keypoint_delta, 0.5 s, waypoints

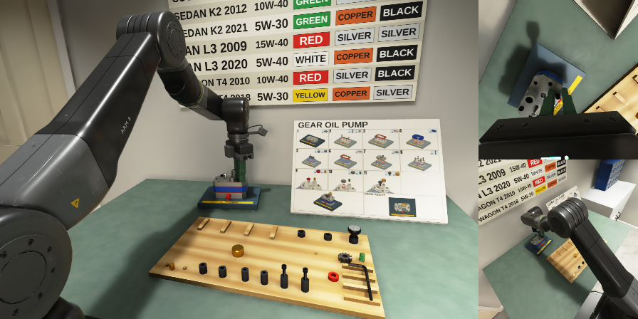R -13 316 867, 0 100 0, 46 0 -89, 14. Base. Camera 410, -1 28 96, 100 5 0

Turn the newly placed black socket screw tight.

R500500500507500488492500512 B500500500
